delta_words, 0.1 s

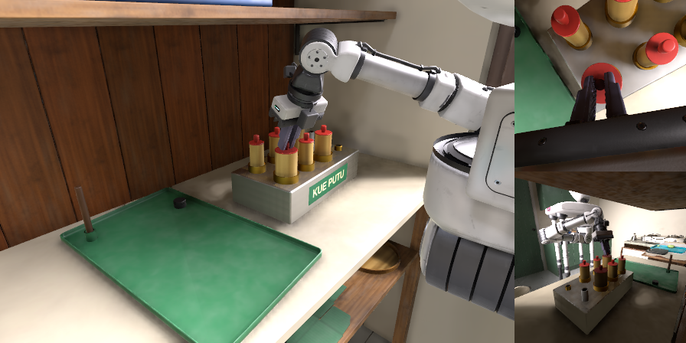R 60 238 715, -22 90 38, 86 0 51, 12. Base. Camera 420, -1 40 92, 100 3 0

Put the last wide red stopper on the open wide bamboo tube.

R down 1 tipaway 0 open 34
